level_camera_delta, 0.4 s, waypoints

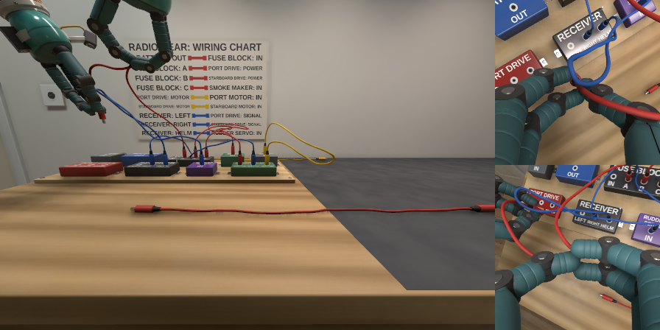R -199 -106 325, -39 83 40, 90 25 36, 0, tips 0 -7 129, 12 3 130, -12 3 131. L -315 -44 357, 32 91 26, 82 -13 -56, 0, tips 0 8 145, 12 -12 147, -12 0 145. Base. Head 0 13. Camera 124, 0 22 98, 100 0 0

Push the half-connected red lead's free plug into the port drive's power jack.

R450528515499498501500t500504497i500498499m500496498 L450528518498492510501t500490496i500511496m500504498 B500500500
